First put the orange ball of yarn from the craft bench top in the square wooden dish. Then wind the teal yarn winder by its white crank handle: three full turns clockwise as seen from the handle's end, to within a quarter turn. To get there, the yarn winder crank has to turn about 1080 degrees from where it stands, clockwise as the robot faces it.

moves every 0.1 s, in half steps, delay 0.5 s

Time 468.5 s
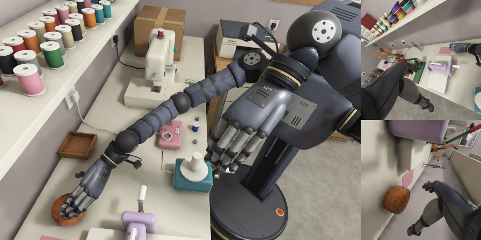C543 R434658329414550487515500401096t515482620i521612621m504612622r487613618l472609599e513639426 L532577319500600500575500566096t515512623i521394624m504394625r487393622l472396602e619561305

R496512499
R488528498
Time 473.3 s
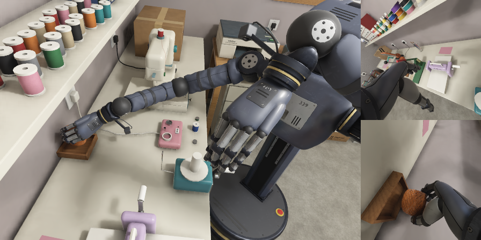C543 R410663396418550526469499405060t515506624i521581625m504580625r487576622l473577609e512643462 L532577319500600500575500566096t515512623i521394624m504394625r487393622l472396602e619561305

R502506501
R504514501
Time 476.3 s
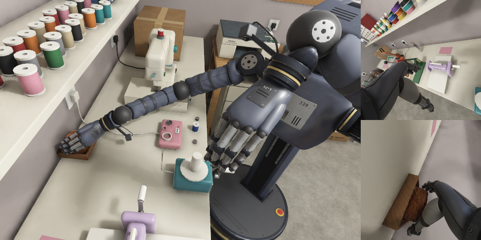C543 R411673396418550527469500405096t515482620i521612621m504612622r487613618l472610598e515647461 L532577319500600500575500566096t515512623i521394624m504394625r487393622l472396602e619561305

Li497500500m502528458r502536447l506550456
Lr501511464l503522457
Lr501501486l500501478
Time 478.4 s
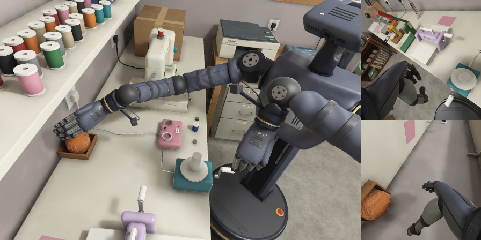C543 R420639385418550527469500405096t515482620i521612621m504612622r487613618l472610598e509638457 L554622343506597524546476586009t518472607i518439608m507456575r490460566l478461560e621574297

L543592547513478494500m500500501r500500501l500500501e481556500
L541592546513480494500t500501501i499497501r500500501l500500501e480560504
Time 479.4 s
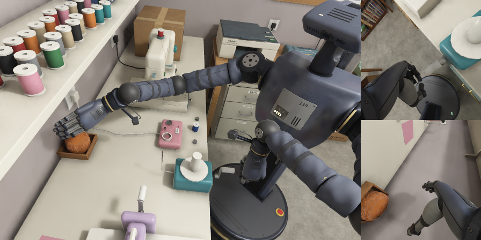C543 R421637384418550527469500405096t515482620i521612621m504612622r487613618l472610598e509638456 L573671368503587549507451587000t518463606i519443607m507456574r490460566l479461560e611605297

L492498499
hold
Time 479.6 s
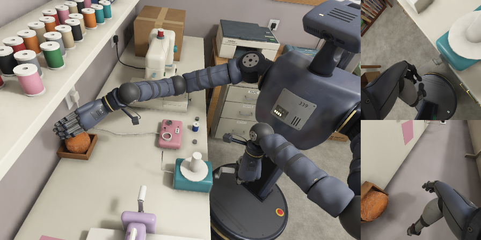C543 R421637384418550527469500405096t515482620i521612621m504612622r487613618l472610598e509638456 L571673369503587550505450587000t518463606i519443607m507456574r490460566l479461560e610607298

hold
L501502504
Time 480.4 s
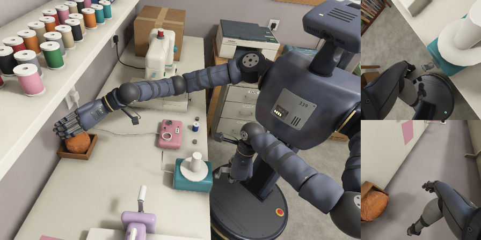C543 R421637384418550527469500405096t515482620i521612621m504612622r487613618l472610598e509638456 L565674372503587550505450586000t518462606i519444608m507456574r490460566l479461560e604608302

L500566464t500499499i500502499m500500497r500500497
L498558432m500500497r500500497l501500497
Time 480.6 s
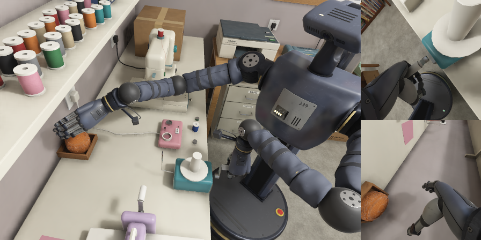C543 R421637384418550527469500405096t515482620i521612621m504612622r487613618l472610598e509638456 L565676377503587550505450587000t518459607i519446609m507456574r490460566l479461560e602609304

L496534412m500500497r500500497
R500498494 L498508415t500497499i500502499r500499498l500499498
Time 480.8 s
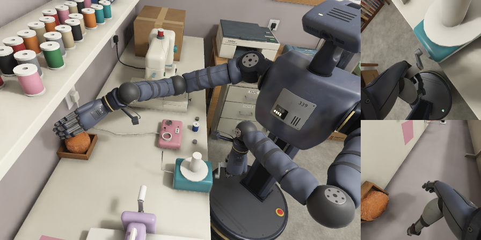C543 R421637385418550527469500405096t515482620i521612621m504612622r487613618l472610598e509638456 L565684381503587550505450587000t518459606i519447608m507457574r490460566l479461560e599614308

R501496504500502500500 L498480427
R500498506 L496458437t500498499
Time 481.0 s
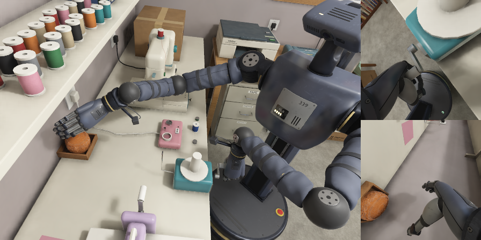C543 R421637385418550527469499405096t515482620i521612621m504612622r487613618l472610598e509638456 L565691381503587549506451587000t518460606i520448607m507456572r490460564l479461558e599618309

R500500500500500500500 L497438453e531452471
L500428470i500501499e520446479
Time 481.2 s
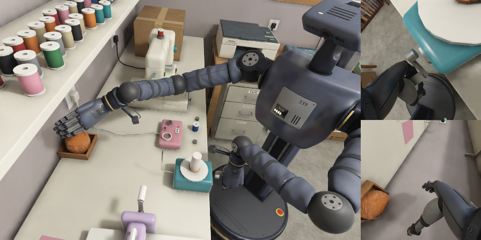C543 R421638385418550527469500405096t515482620i521612621m504612622r487613618l472610598e509638457 L565697372503587549505451587000t518460606i519448608m507456570r490460562l479461556e602620306

L499422497
R501500503 L500424523
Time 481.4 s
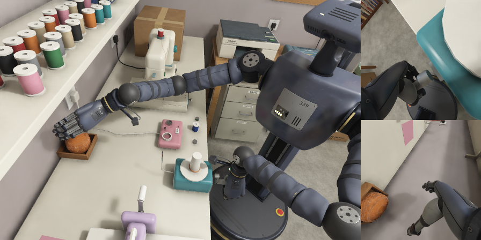C543 R421637384418550527469500405096t515482620i521612621m504612622r487613618l472610598e509638456 L564697363503587550504450587000t518460606i519448608m507456569r490460561l479460555e608619301

L503438547
L503456565t501492496i502508495
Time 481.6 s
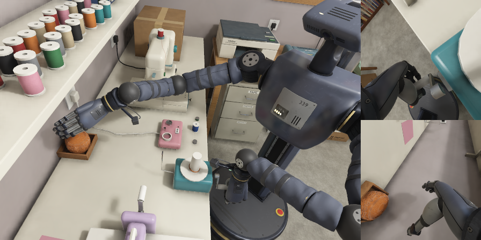C543 R421637384418550527468500405096t515482620i521612621m504612622r487613618l472610598e509638456 L564690356503587550505450587000t518460606i519448608m507456568r490459561l479460555e614613296

L502480575t501491496i502509495
L502502579t501492496i501509495
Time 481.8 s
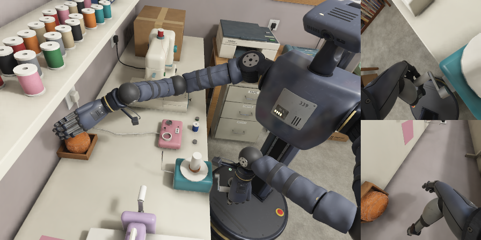C543 R421637384418550527469500405096t515482620i521612621m504612622r487613618l472610598e509638456 L564682355502587550505450586000t518460606i519448608m507456568r490459561l479460555e615608295

L504528573t501492495
L503548560t502491495i502510494m500500499r500499499e456526542
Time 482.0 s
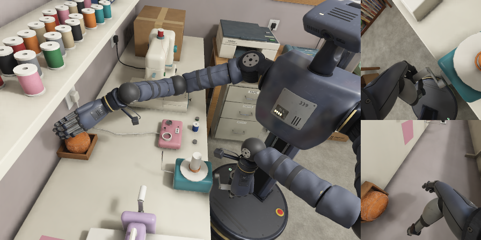C543 R421637384418550527469500405096t515482620i521612621m504612622r487613618l472610598e509638456 L564676358502587550505450587000t518459606i519447608m507456568r490459561l479460555e614606295

L503566539t502490495
L502576518t502495497i502506496m500500497r500499497l500500498
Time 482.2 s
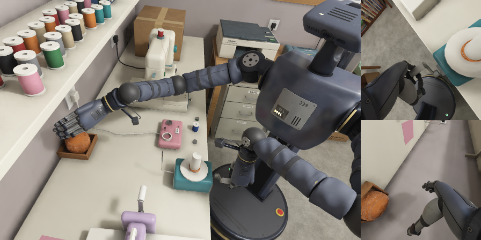C543 R421637384418550527469500405096t515482620i521612621m504612622r487613618l472610598e509638456 L564672365502587550505450587000t518458605i521448607m507456568r490459561l479460555e610604298

L501576492t501500499i501501499m500500497
L498570468i500501499m500499498l500499498e526550486
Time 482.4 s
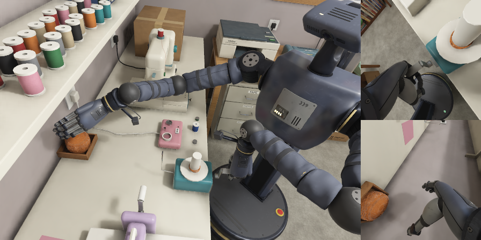C543 R421637384418550527469500405096t515482620i521612621m504612622r487613618l472610598e509638456 L565673374503587550505450587000t517458605i519448607m507456568r490459561l479460555e604605302

L498556438m500499500r499500500l500499500e547548468
L496540412m500500502r500500502l500500501
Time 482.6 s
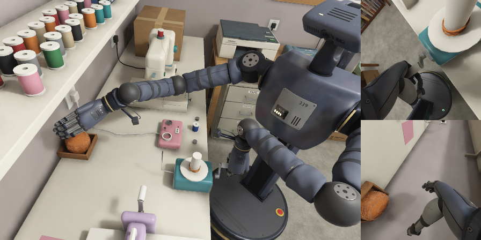C543 R421637384418550527469500405096t515482620i521612621m504612622r487613618l472610598e509638456 L565679380503587550505450587000t517458605i519448608m507456568r490459560l479460555e600608307

R501500492 L496512414t500497499i500502499l501501502
L497486423t500498500i500501500
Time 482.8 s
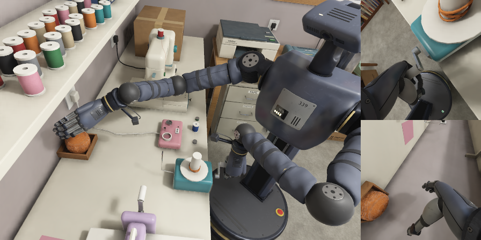C543 R421637384418550527469500405096t515482620i521612621m504612622r487613618l472610598e509638456 L565687381503587550505450586000t517458605i521448608m507456566r490458558l479460553e598613309

L497460435m500500501
R501500503 L499444449i500501499r500500501
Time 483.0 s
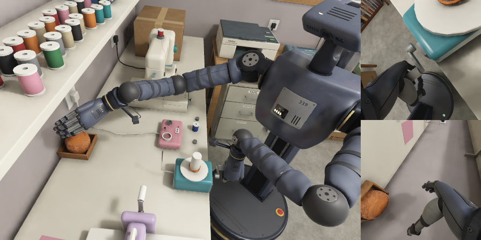C543 R421637386418550527469499405096t515482620i521612621m504612622r487613618l472610598e509638456 L565695376503588548505452587000t517460605i520448607m507456565r490458558l478459552e602620307

R501500496 L498430470
L499422491m500500501e505450491
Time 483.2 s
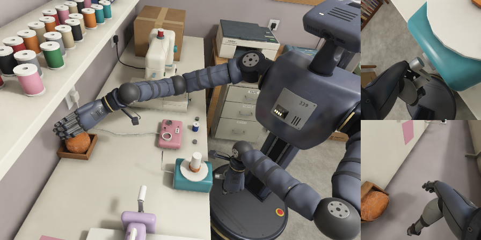C543 R421637384418550527469500405096t515482620i521612621m504612622r487613618l472610598e509638456 L565697368503587549505450587000t517460605i520448607m507456566r490458559l478459553e605621304

L502424520t501496498i501504498m500500499r499500498l500500499e488456504
L502434543t501498499i501502499e474466514
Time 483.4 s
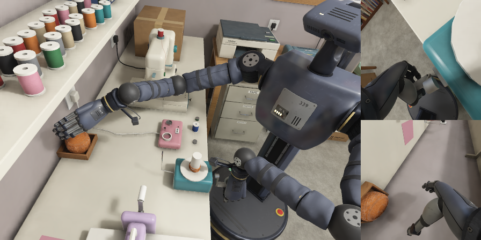C543 R421637385418550527469500405096t515482620i521612621m504612622r487613618l472610598e509638456 L564693359503587550505450587000t517460606i519448608m507456567r490458560l479460554e612617297

L502454562t501493496i501507496m499500500r499500500l500499500e460476524
L502472573t501492496i501508495m500500501r500500501l500500501e450492536
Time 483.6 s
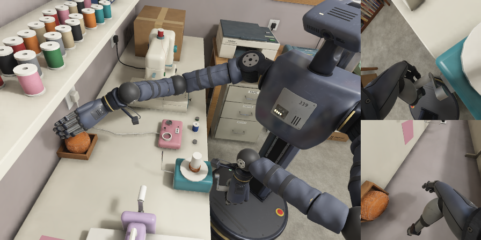C543 R421637384418550527469500405096t515482620i521612621m504612622r487613618l472610598e509638456 L564689356503587550505450586000t517459606i519448608m507456567r490458560l479460554e614615296

L503498577t501492495i501509494m500500501e445506542
L503524577t502491495i502510494
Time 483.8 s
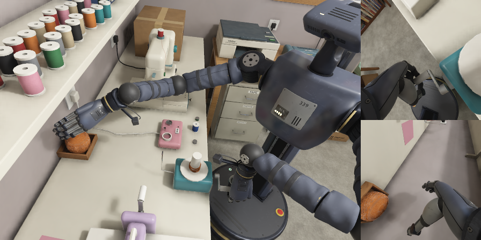C543 R421637384418550527469500405096t515482620i521612621m504612622r487613618l472610598e509638456 L564678357502587550505450587000t517459606i519447608m507456568r490458560l479460554e615608295

R499500502 L504548563
L501562545t502490494i500510494
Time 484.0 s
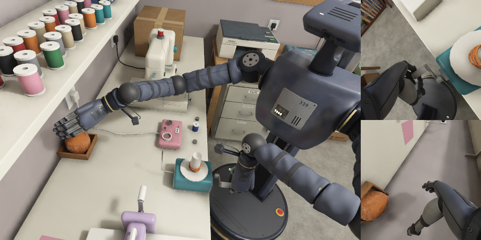C543 R421637384418550527469500405096t515482620i521612621m504612622r487613618l472610598e509638456 L564674361502587550505450587000t517459606i520447608m507456567r490458559l479460554e613606296

L502574520t501495497i500506497m500500497r500499497l501499498
L501578496t501500500i500501500
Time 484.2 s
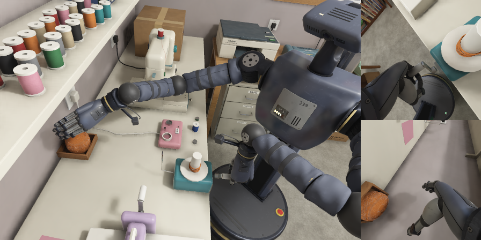C543 R421637384418550527469500405096t515482620i521612621m504612622r487613618l472610598e509638456 L564671369503587550505450587000t517458605i519448608m506456567r490458560l478459554e608605299

L500570470l500499498
L498560444i501500499m500500501r500500501l500501500e531520477
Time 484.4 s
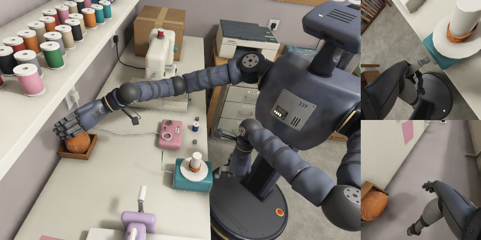C543 R421637384418550527469500405096t515482620i521612621m504612622r487613618l472610598e509638456 L565675377503587550505450587000t517458605i521449607m506456568r490458560l478460555e602607304

L496544414t501498499r500501502l500501501e552504454
R503500492 L498518415t501497498i501502498m500500502r500501502l501501502e555492451
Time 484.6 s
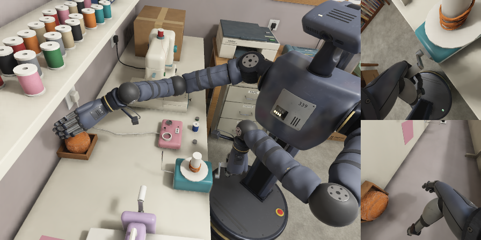C543 R421637384418550527469500405096t515482620i521612621m504612622r487613618l472610598e509638456 L565682381503587550505450587000t516458605i519449607m506456568r490458560l478460555e599611308

R502500501 L498490421i500502499m500500501e552478452
L496466431t500499499
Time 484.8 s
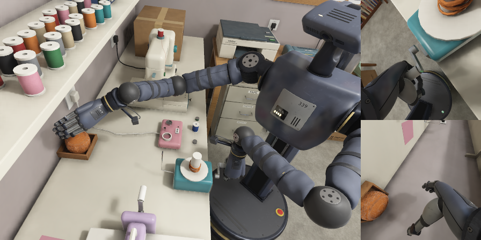C543 R421637385418550527469500405096t515482620i521612621m504612622r487613618l472610598e509638456 L565690381503587550505450586000t517460606i519448608m507456565r490458558l479459553e599616309

R499498502 L497444446t500499500
L500430464i500501499m500500501r500500501
